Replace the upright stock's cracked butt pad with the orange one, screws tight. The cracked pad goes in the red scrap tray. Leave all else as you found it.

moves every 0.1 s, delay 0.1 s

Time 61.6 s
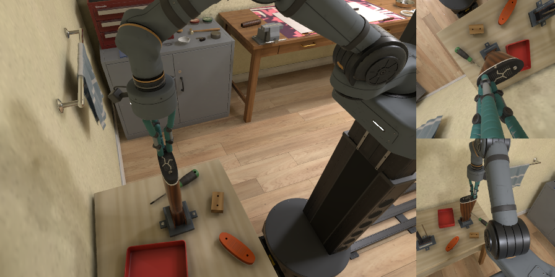C546 R469625361500600500535500406014e522526363

R500501500500532500500
R500501500500507500500
R500501500500477500500
R500501500500453500500
R500501500500443500500
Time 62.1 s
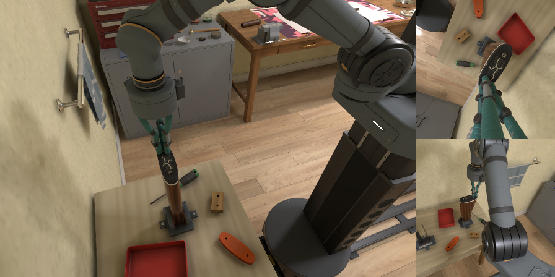C546 R469626361500600500521500402008e522526364

R500501500500442500500
R500501500499442500500
R500500500499442499500
R500500500499442500500
R500500500499443500500
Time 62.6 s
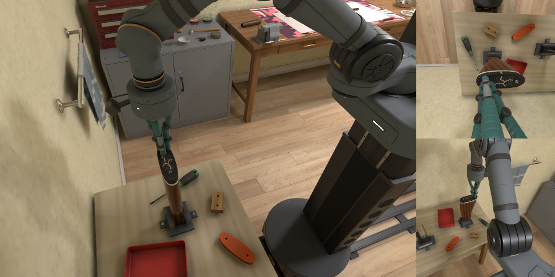C546 R469626361500600500596500473008e521525366

R500500500499443500500
R500500500500442500500
R501500500500442500500
R501500500499442500500
R500500500499442500500
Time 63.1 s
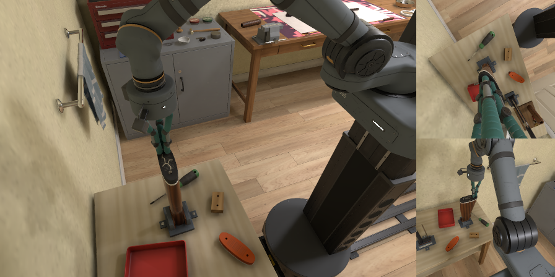C546 R469626361500600500569500573008e520523368

R500500500499442499500
R500500500500442499500
R501500500500442500500
R501500500499442500500
R501500500499443500500
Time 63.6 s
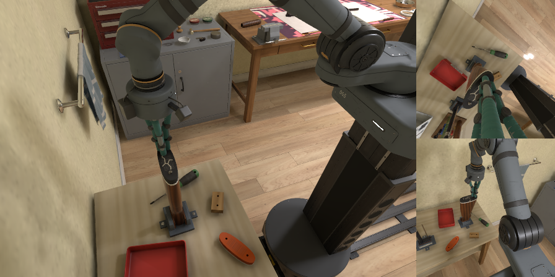C546 R469626361500600500467500594008e519523371

R501500500500443500500
R501500500500442500500
R500500500500442500500
R500500500500442500500
R500500500500442500500
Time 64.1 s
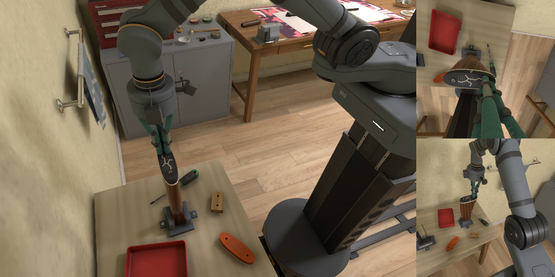C546 R469625361500600500401500515008e519524373

R501500500499442500500
R501500500499442499500
R500500500500442500500
R501500500500443500500
R501500500500446500500
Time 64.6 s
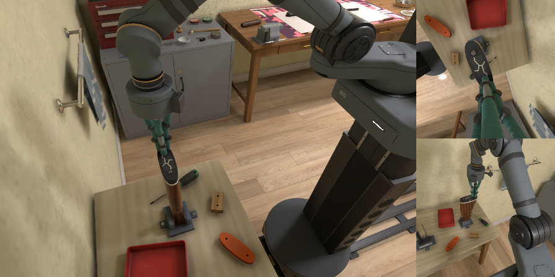C546 R469625361500600500441500419008e519525374

R500500500500466500500
hold
hold
R500500500500500500500
hold
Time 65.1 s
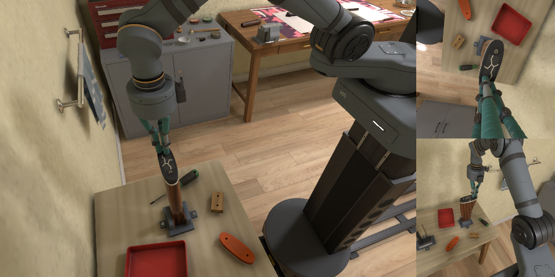C546 R469625361500600500478500403008e519525375

R501500500500504500510
R500500500500524500506
R500500500500546500500
R500500500500556500500
R500500500500558500500
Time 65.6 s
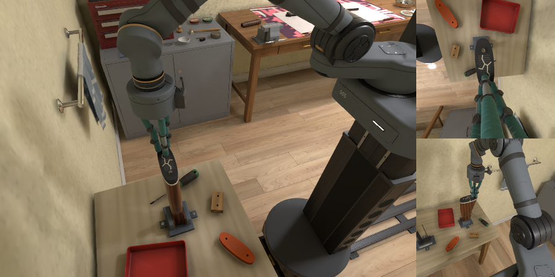C546 R469625361500600500429500430014e519525374

R500500500501558500500
R500500500501558500500
R500500500500558500500
R500500500500558500500
R500500500501558500500
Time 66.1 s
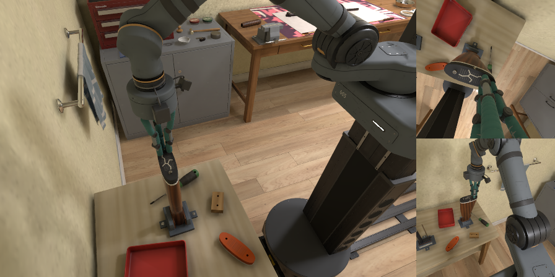C546 R469626361500600500405500531014e519524372

R500500499501557500500
R500500500500557500500
R500500500500558500500
R500500500501558500500
R500500500501558500500
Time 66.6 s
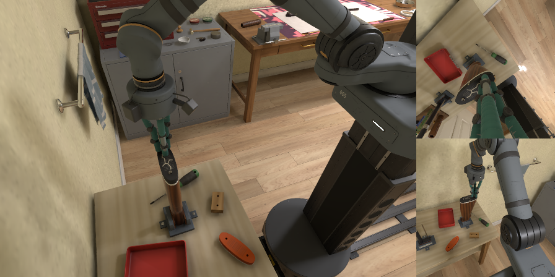C546 R469626361500600500483500598014e519524370

R500500500501558500500
R500500500500558500500
R500500500500558500500
R500500500501558500500
R500500499501558500500
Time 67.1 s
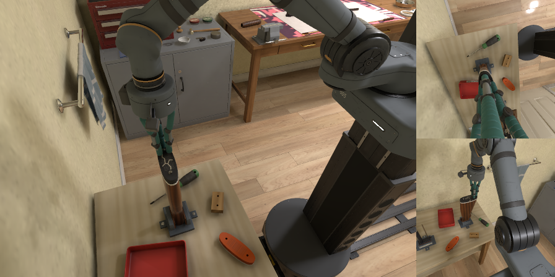C546 R469626361500600500579500561014e520524368

R500500499501558500500
R500500500501558500500
R500500501501557500500
R500500500501557500500
R500500500501558500500
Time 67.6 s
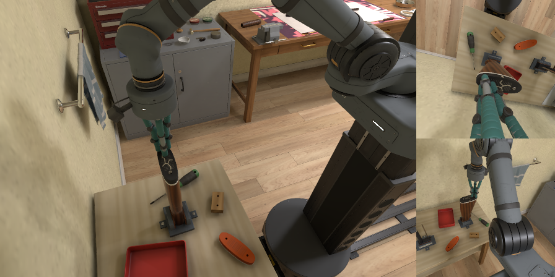C546 R469625361500600500591500458014e521525365

R500500500501558500500
R500500500501558500500
R500500500501558500500
R500500500501554500486
R500501500500533500500
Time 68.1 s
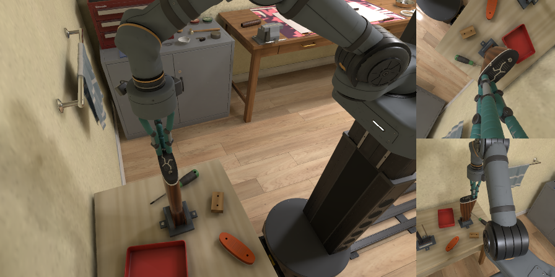C546 R469625361500600500507500400013e522527363

R500501500500506500500
R500501500500476500500
R500501500500453500500
R500501500499444500500
R500500500499442500500
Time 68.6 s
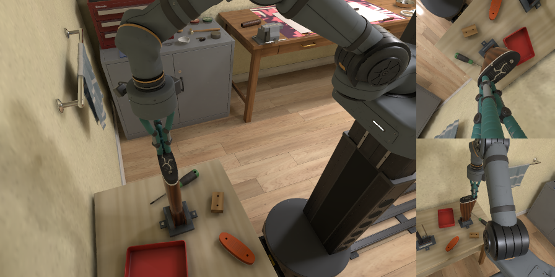C546 R469626361500600500552500415008e521526364

R500500500500442500500
R501500500500443500500
R501500500499443500500
R500500500499442500500
R500500500499442500500
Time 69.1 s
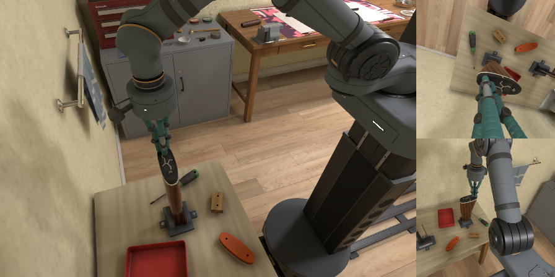C546 R469626361500600500600500506008e521524366

R500500500499442500500
R501500500499442500500
R501500500500443500500
R500500500500443500500
R500500500500442499500
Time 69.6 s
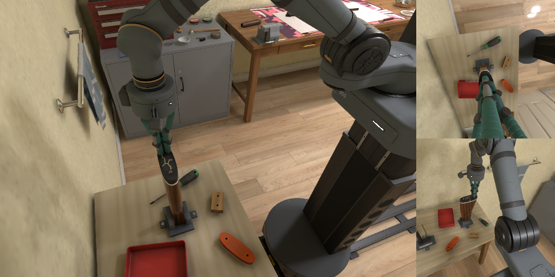C546 R469625361499600500541500591008e520523369

R500500500499442499500
R500500500499442500500
R501500500499442500500
R500500500500442500500
R500500500500443500500
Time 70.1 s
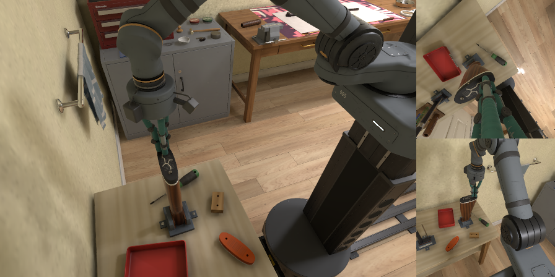C546 R469625361500600500438500579008e519523371

R500500500499443500500
R500500500499442500500
R500500500500442500500
R500500500500442500500
R500500500500442500500
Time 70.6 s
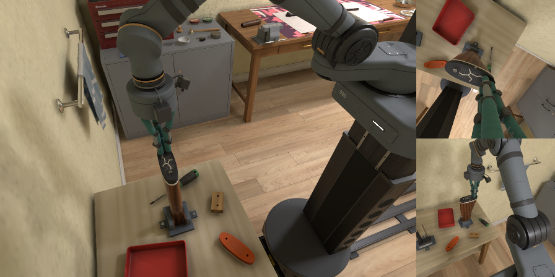C546 R469625361500600500402500482008e519524373

R500499500499443500500
R500499500499443500500
R500499500500442500500
R500499500500446500500
R500500500500466500500
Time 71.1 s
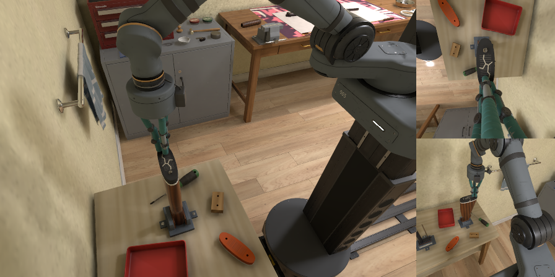C546 R469625361500600500468500405008e519525375

hold
hold
hold
R500493500
R500485500500502500500
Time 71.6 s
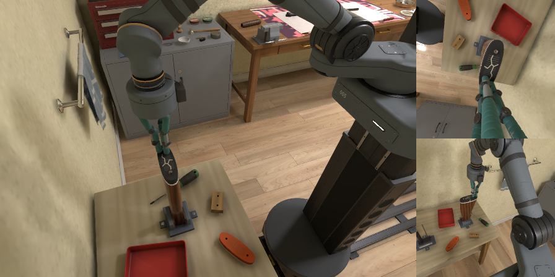C546 R469624361500600500477500403008e520524375

R500476500500504500500
R502470499500505500500
R511469492500506500500
R521475483500507499500
R533495474500507499500
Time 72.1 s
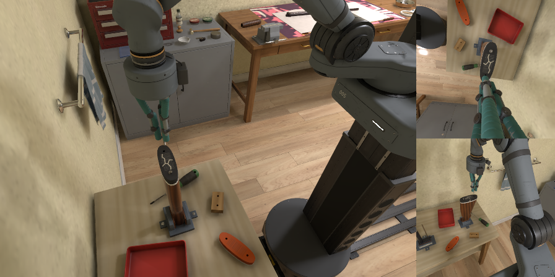C546 R473610357500600499468499405008e526516374

R540516469501508499500
R541530468501509500500
R539536470500509500500
R538539472499509500500
R537540473499509499500
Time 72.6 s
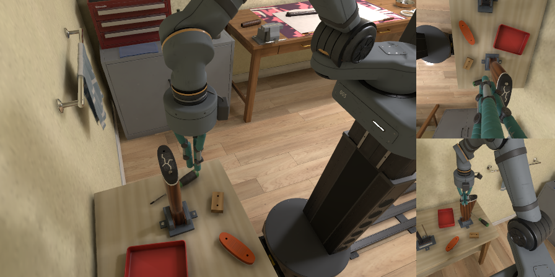C546 R495625341500600500453500412008e534514363

R535542474500509500500
R533544474500509500500
R532544475500510500500
R532545476499510500500
R531547477499509500500
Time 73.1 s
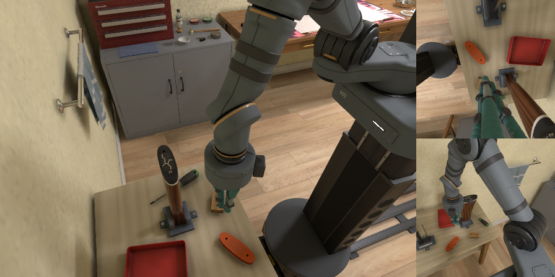C546 R513649327500600500438500421008e533524345

R529547479500509500500
R525544481500508500500
R520539484499507500500
R515533489499506500500
R510527493499505501500
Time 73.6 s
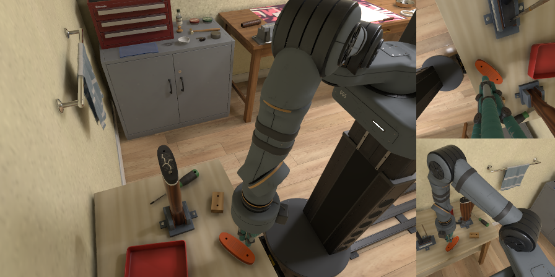C546 R525672317500600500428500431008e534542328

R505520495
R503514498500502500500
R501507500
hold
hold
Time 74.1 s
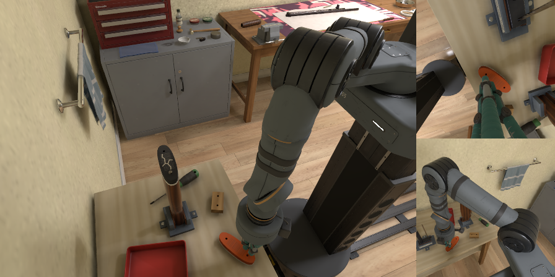C546 R527679316500600500425500434008e534548324

hold
R500500499
R499501498
R497501497
R498503498
R499505499
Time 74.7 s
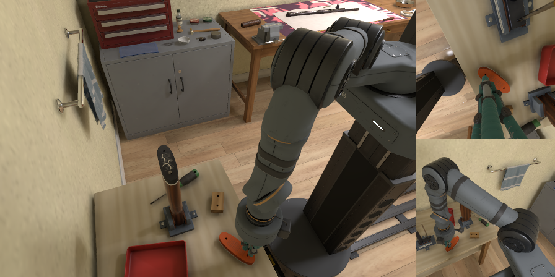C546 R526679315500600500425500434008e534548324

R500506499
R500505500
R500505500
R500505500
R500506500
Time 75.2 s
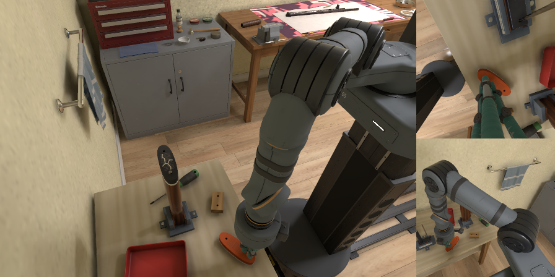C546 R526682315500600500425500434008e533551324

R500506500
R500505500
R500505500
R500506500
R500506500
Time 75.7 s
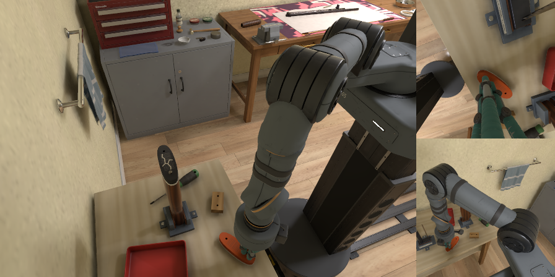C546 R526685315500600500425500434008e533554323

R500505500
R500505500
R500505500
R500505500
R500500500
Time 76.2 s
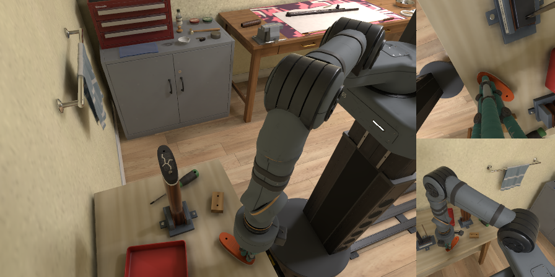C546 R526688315500600500425500434008e533556323

hold
hold
hold
hold
hold
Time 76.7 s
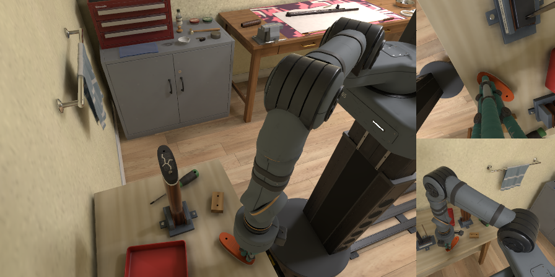C546 R526688315500600500425500434008e533556323

R500500500500500500510
R500500500500500500509
hold
hold
R500496500500501500500
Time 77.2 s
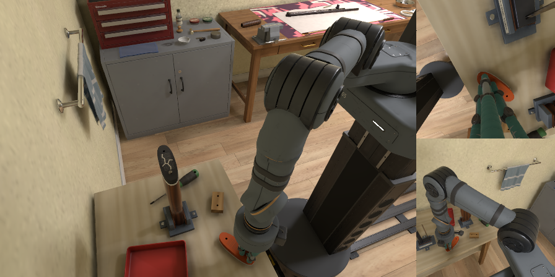C546 R526688315500600500425500434017e533556323

R500487500500502500500
R499476500500506500500
R498465501500513500500
R495456503500522500500
R491447505501531500500
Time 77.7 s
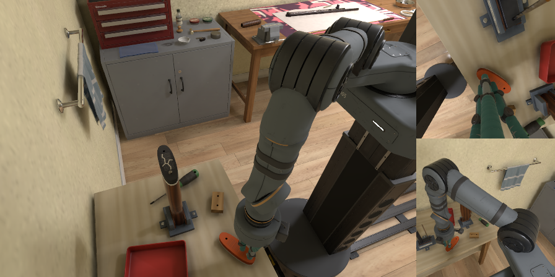C546 R525675315500600499416499445017e534542326

R486443508501539499500
R481443510501545499500
R476445513501549500500
R471448515501551500500
R467452517501552500500
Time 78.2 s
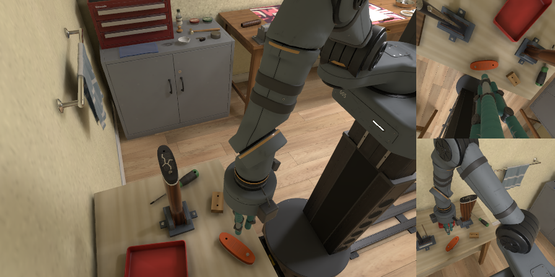C546 R516645320500600500402500521017e537519342

R463456519501552500500
R459459522501551500500
R455464524501550500500
R452470525500547500500
R452479526500541500500
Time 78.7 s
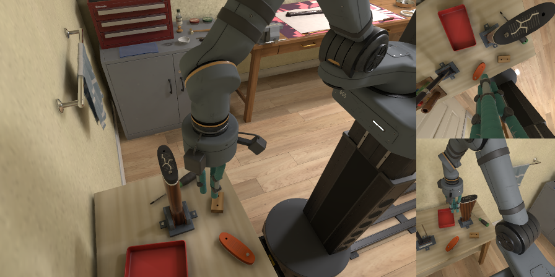C546 R495623332500600500460500592017e534513355

R455489525501533500500
R463502520501525500500
R473511513501517501500
R486514507500510501500
R495511503500505501500
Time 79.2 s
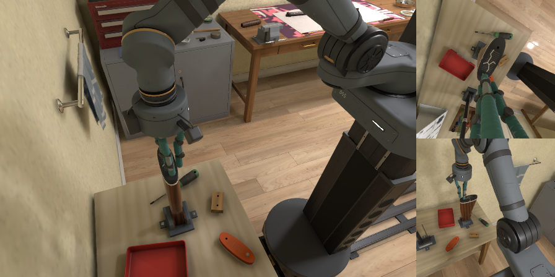C546 R476621342501600500508500600017e524521360

R499505501
hold
hold
hold
R500502499
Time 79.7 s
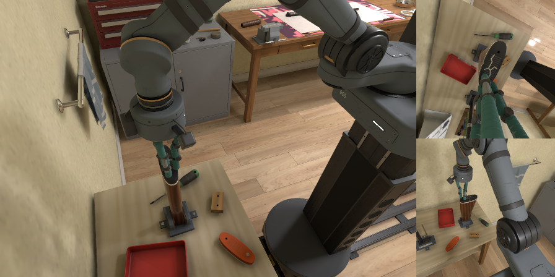C546 R475623343500600500511500599017e524522360

R500504499500500500497
R500505500
R500505500
R500504500
R500502500500500500486
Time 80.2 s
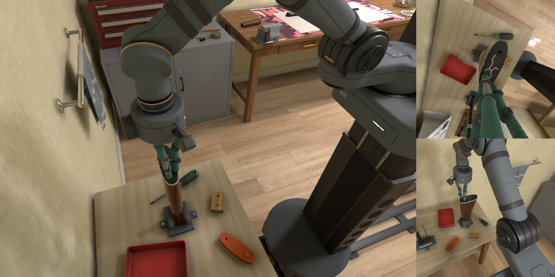C546 R475625343500600500511500599014e523523359

R500501500
R500501500500495500500
R500501500500476500500
R500501499500457500500
R500501499499449500500
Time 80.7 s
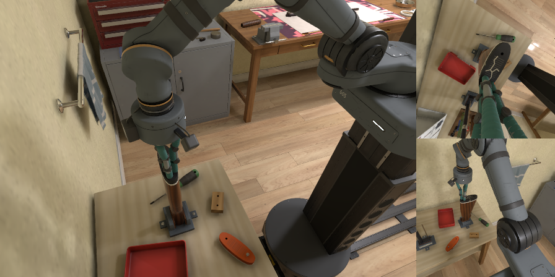C546 R475626343500600500487500599008e523523360

R500501499499447500500
R500501499499447500500
R500501499500447500500
R500500499500446499500
R500500499500446499500
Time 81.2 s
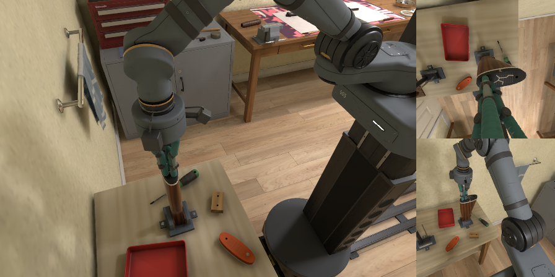C546 R475626343500600500410500543008e522524362

R500500499499447500500
R500500499499447500500
R500500499500447500500
R500500499500447500500
R500500499499446500500
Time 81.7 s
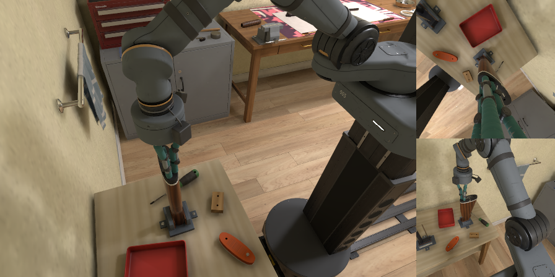C546 R475626343500600501415501448008e522524363

R500500499499446500500
R500500499499447500500
R500500499500451500500
R500500499500469500500
R500500499500488500500
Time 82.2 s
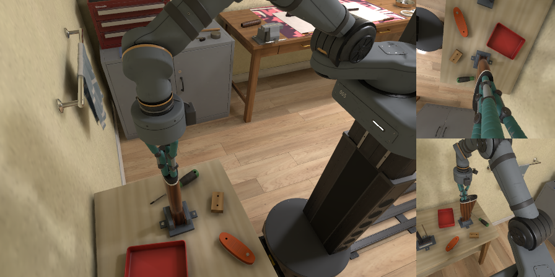C546 R475626343500600500491500400008e522525364

hold
hold
R500500499500525500510
R500500499500549500506
R500500499500558500500
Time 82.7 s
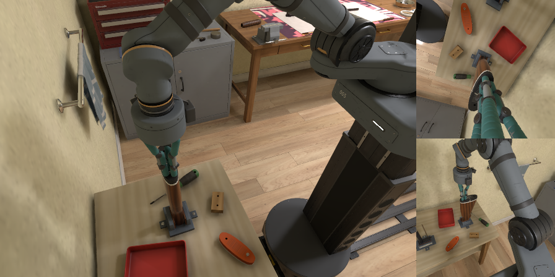C546 R475626343500600500472500404010e522525363

R500500501500559500500
R500500502501559500500
R500500501501558500500
R500500500501558500500
R500500500501558501500
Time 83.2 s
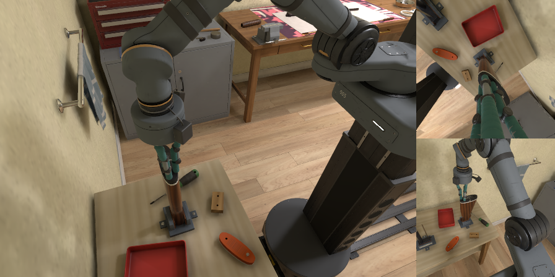C546 R475626343501600500402501481014e522524362

R500500500501558501500
R499500500500558500500
R500500500500558500500
R500500500500558500500
R500500500501558500500
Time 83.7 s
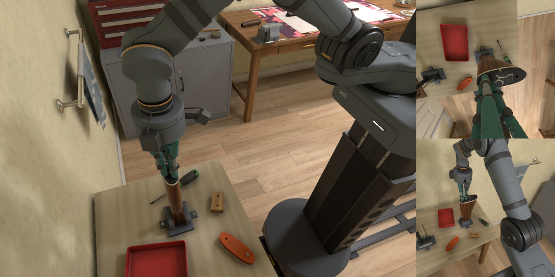C546 R475626343500600500437500578014e523523360

R500500500501558500500
R500500500501558500500
R500500500501558501500
R500500500501558501500
R501500499500558500500
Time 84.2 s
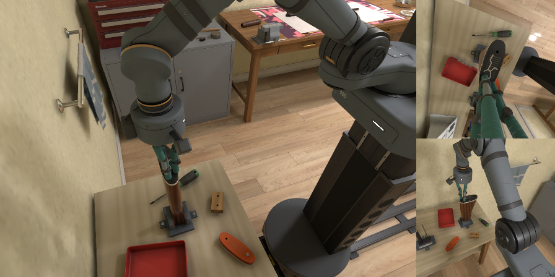C546 R475626343500600500540500591014e523523358

R500500499500558500500
R500500500501558500500
R500500500501558500500
R500500500501558501500
R500500500501558500500
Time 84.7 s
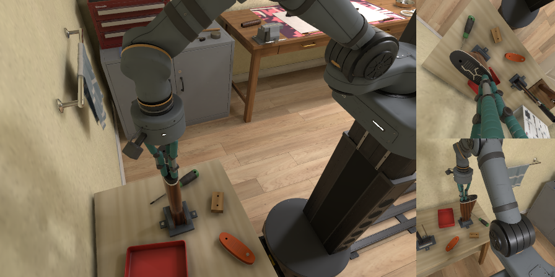C546 R475626343500600500600500506014e524523356

R500500500501558500500
R500500500501558500500
R500500500501557500500
R500500500501558500500
R500500500501554500486
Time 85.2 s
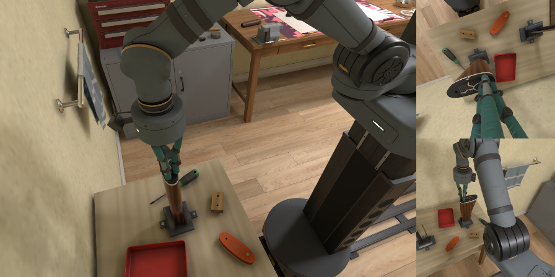C546 R475626343501600500552500415014e525524353

R500500500501533500500
R500501500500506500500
R500501499500476500500
R500501499500453500500
R500501499499443500500
